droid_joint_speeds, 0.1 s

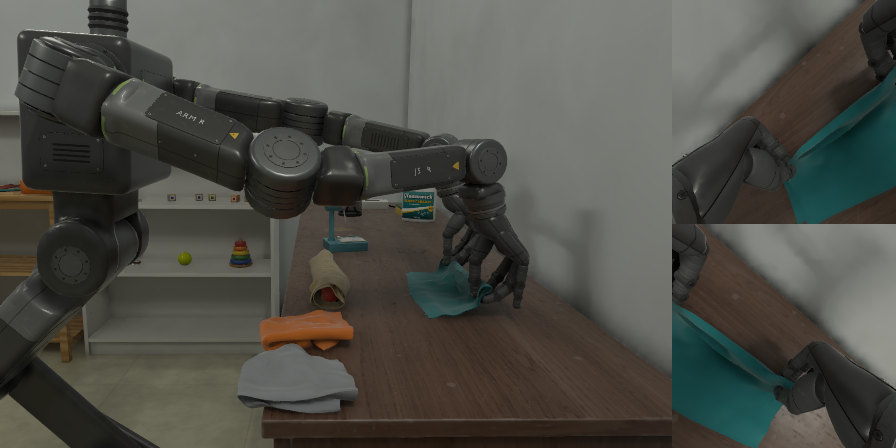R joints 69 11 -47 42 44 -78 17, 651 -157 835, -34 3 -94, 94 7 -34, 0, tips 15 38 123, 20 51 126, 5 49 124, -12 47 121, -28 88 110. L joints 85 -3 -98 24 89 -62 24, 656 39 836, -33 -2 -94, -94 11 33, 0, tips 15 -33 125, 17 -48 125, 5 -47 126, -12 -47 122, -28 -49 110. Torso joints 279. Base. Camera 375 -1007 1108, 4 98 -18, 100 -4 1

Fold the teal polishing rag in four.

[0.00, -0.05, 0.00, -0.13, 0.00, 0.08, -0.05, 1.00, 0.000, 0.000, 0.000, 0.000, 0.000, 0.000, 0.000, 0.000, 0.000, 0.000, 0.000, 0.000, 0.000, 0.000, 0.000, -0.04, -0.12, -0.31, -0.27, 0.37, 0.08, -0.17, 1.00, 0.000, 0.000, 0.000, 0.000, 0.000, 0.000, 0.000, 0.000, 0.000, 0.000, 0.000, 0.000, 0.000, 0.000, 0.000, 0.017, 0.000, 0.000, 0.00]
